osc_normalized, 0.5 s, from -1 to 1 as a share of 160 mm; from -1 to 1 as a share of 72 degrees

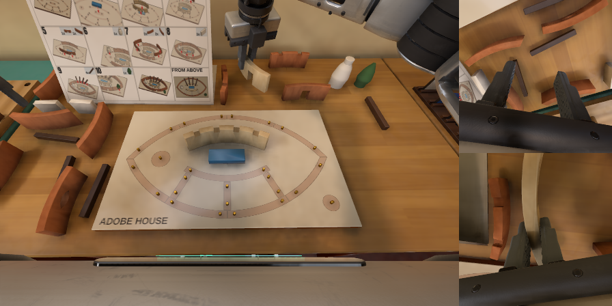R 577 -43 85, 17 6 -98, 33 -94 0, 13. L 303 344 181, 0 -2 -100, -83 56 -1, 50. Base. Head 0 58. Camera 109 0 373, 53 0 -85, 0 -100 0

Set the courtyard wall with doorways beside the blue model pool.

[-0.733, 0.063, 0.121, -0.002, 0.001, 0.350, 1.00, -0.017, 0.072, -0.090, 0.005, 0.002, -0.006, 0.10, 0.000, 0.000, 0.000, 0.000, 0.000]
